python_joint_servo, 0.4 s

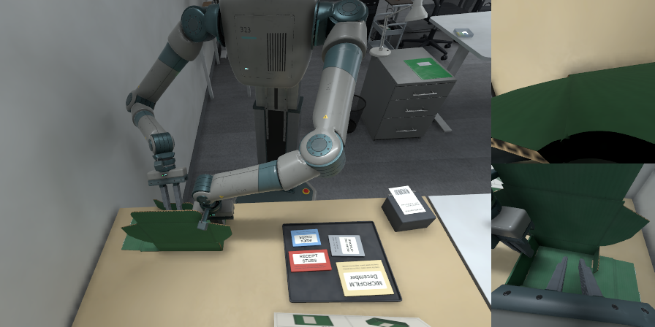R joints 19 48 -42 121 29 -65 37, 577 -242 124, 58 23 -79, 30 -95 -5, 28. L joints 70 2 -104 76 73 -72 93, 567 -80 54, 0 0 -100, 25 -97 0, 9. Torso joints 846. Base. Camera 924 197 883, -62 -25 -74, -28 96 -9
right.servo_j([0.338, 0.840, -0.730, 2.116, 0.508, -1.127, 0.648])
right.gripper.move(0.028)
left.servo_j([1.227, 0.041, -1.817, 1.329, 1.279, -1.249, 1.630])
left.gripper.move(0.009)
torso.move(0.846)
base.move(0.000, 0.000, 0.000)

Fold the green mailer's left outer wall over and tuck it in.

right.servo_j([0.249, 0.696, -0.799, 2.271, 0.338, -1.256, 0.745])
left.servo_j([1.224, 0.039, -1.818, 1.325, 1.277, -1.246, 1.629])
left.gripper.move(0.008)
